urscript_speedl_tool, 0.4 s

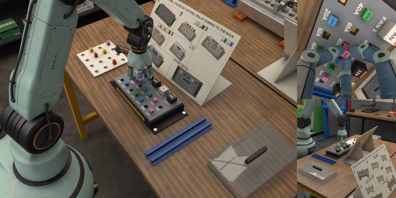R -33 778 778, 0 100 1, 82 -1 58, 11, tips 0 -13 146, 13 7 146, -12 6 146. Base. Camera 861, 0 76 66, 100 0 0

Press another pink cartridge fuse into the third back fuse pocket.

speedl(in_tool([-0.002, 0.000, 0.004, 0.00, 0.00, 0.00]), a=5)
rq_move(255)
set_thumb([0.000, 0.000, 0.000])
set_index([0.000, 0.000, 0.000])
set_middle([0.000, 0.000, 0.000])
set_base([0.000, 0.000, 0.000])
